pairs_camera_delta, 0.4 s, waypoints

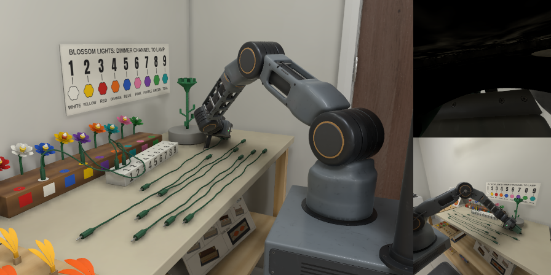R 69 -14 1388, 38 26 89, -90 -11 42, 11. Base. Camera 366, 0 -97 -25

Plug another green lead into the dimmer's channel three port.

position x=-46 y=-12 z=-68 rotation rx=-5.9 ry=+5.5 rz=+5.1 grip=-11 | base forward=+0 left=+0 turn_left=+0.0
